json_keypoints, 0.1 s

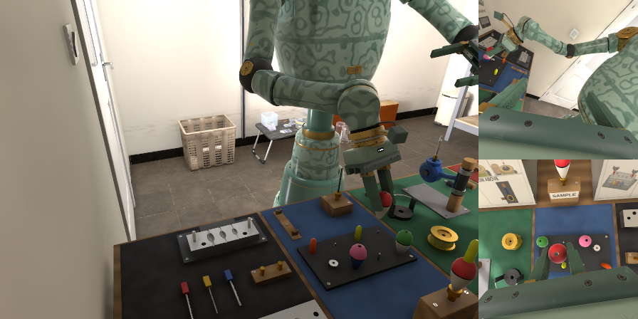R 557 -259 964, 48 6 -87, 13 -99 0, 30. L 391 72 1172, -36 -91 -20, -87 25 42, 110. Base. Camera 918 -727 1337, -82 34 -47, 40 92 -1
{"right": {"points": [499.4, -266.2, 1068.6, 553.9, -234.5, 963.6, 560.4, -283.6, 963.8]}, "left": {"points": [434.0, 181.6, 1196.3, 334.2, 88.6, 1199.1, 447.8, 56.0, 1144.8]}, "base": [0.0, 0.0, 0.000]}

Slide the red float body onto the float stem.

{"right": {"points": [452.7, -257.8, 1089.5, 506.4, -228.7, 984.3, 512.6, -268.2, 984.2]}, "left": {"points": [433.5, 181.3, 1196.6, 333.8, 88.2, 1199.2, 447.4, 55.7, 1145.0]}}
